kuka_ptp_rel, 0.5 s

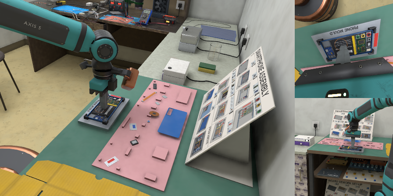R joints -37 -10 123 0 67 36, 431 284 39, 0 0 -100, -2 100 0, 0. Camera 749 -311 523, -21 81 -55, 95 31 9

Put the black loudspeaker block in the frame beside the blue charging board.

PTP_REL {A1 0.05, A2 -0.09, A3 -0.38, A4 -0.02, A5 0.55, A6 -0.04}
GRIP(36.0)
